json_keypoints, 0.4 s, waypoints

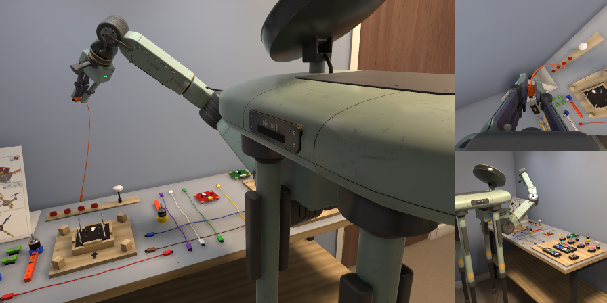R 738 432 423, 53 45 -72, -50 -52 -69, 13. Base. Camera -335 383 539, 88 -35 -31, -38 -92 -5
{"arm": {"points": [674.2, 377.8, 509.4, 746.2, 440.1, 434.6, 730.0, 423.1, 412.0]}, "base": [0.0, 0.0, 0.000]}

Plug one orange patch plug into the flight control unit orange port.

{"arm": {"points": [673.2, 377.7, 508.4, 744.7, 439.5, 432.8, 729.6, 423.6, 411.7]}, "base": [-11.4, -17.4, 0.000]}
